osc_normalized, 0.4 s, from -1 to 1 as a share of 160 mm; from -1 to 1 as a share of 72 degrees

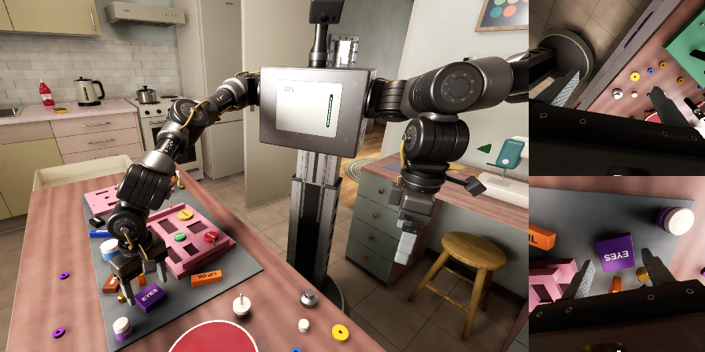R 681 -186 893, 0 0 -100, 99 -16 0, 73. L 451 331 1083, 0 0 -100, 100 0 0, 110. Base. Camera 947 266 1413, -80 -41 -43, -46 89 2

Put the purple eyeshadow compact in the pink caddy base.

[0.001, 0.007, -0.093, 0.000, 0.001, -0.006, -0.32, 0.000, 0.000, 0.000, 0.000, 0.000, 0.000, -1.00, 0.000, 0.000, 0.000]
